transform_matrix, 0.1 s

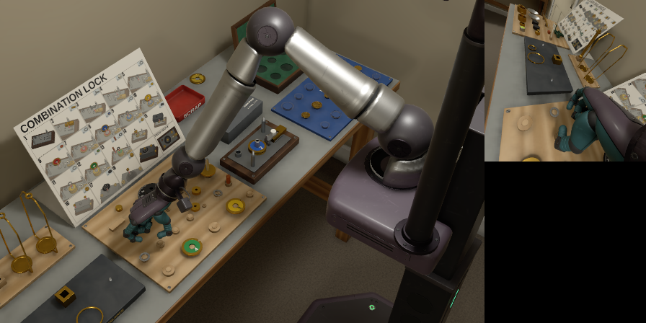R 495 362 48, -11 9 -99, 65 76 -1, 21, tips 16 22 106, 17 72 108, 7 44 74, -10 40 66, -21 39 59. Base. Camera -231 985 1272, 41 -57 -71, -81 -59 0
matrix: -0.751 0.651 -0.107 0.495 0.646 0.759 0.085 0.362 0.137 -0.005 -0.991 0.048; gripper: 0.021; thumb: 0.016 0.022 0.106; index: 0.017 0.072 0.108; middle: 0.007 0.044 0.074; ring: -0.010 0.040 0.066; little: -0.021 0.039 0.059
base: 0.000 0.000 0.000

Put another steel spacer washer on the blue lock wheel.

matrix: -0.758 0.644 -0.104 0.500 0.638 0.765 0.088 0.378 0.136 0.001 -0.991 0.044; thumb: 0.017 0.021 0.106; index: 0.017 0.071 0.107; ring: -0.010 0.040 0.065; little: -0.021 0.039 0.060
